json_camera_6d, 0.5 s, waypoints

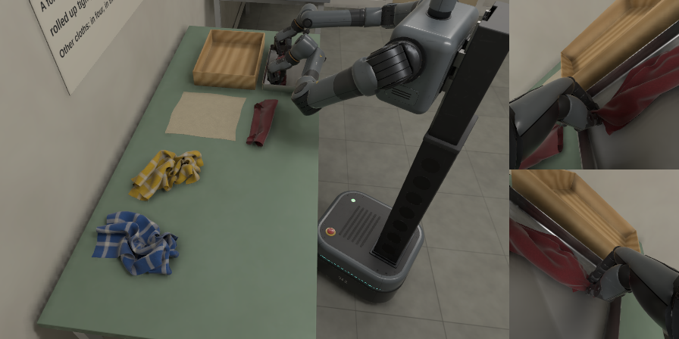R 130 -548 1794, -1 68 73, -99 -10 7, 0, tips 17 35 125, 24 52 125, 6 51 125, -13 40 59. L 93 -376 1636, -1 68 74, 99 10 -8, 0, tips 16 -37 125, 24 -51 125, 6 -47 125, -14 -43 57. Base. Camera 963, 1 -68 -73
{"right": {"position": [0.130, -0.548, 1.794], "rotation": [-0.122, 0.725, -0.678, -0.992, -0.097, 0.074], "gripper": 0.000, "thumb": [0.017, 0.035, 0.125], "index": [0.024, 0.052, 0.125], "middle": [0.006, 0.051, 0.125], "ring": [-0.013, 0.040, 0.059]}, "left": {"position": [0.093, -0.376, 1.636], "rotation": [0.132, -0.730, 0.671, 0.991, 0.103, -0.082], "gripper": 0.000, "thumb": [0.016, -0.037, 0.125], "index": [0.024, -0.051, 0.125], "middle": [0.006, -0.047, 0.125], "ring": [-0.014, -0.043, 0.057]}, "base": [0.000, 0.000, 0.000]}

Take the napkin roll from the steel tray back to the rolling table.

{"right": {"position": [0.131, -0.550, 1.794], "rotation": [-0.122, 0.724, -0.679, -0.993, -0.096, 0.076], "gripper": 0.000, "thumb": [0.019, 0.054, 0.118], "index": [0.023, 0.042, 0.122], "middle": [0.006, 0.043, 0.121], "ring": [-0.013, 0.042, 0.057]}, "left": {"position": [0.094, -0.378, 1.634], "rotation": [0.132, -0.729, 0.672, 0.991, 0.103, -0.083], "gripper": 0.000, "thumb": [0.018, -0.052, 0.120], "index": [0.023, -0.043, 0.122], "middle": [0.006, -0.042, 0.122], "ring": [-0.014, -0.043, 0.057]}, "base": [0.000, 0.000, 0.000]}
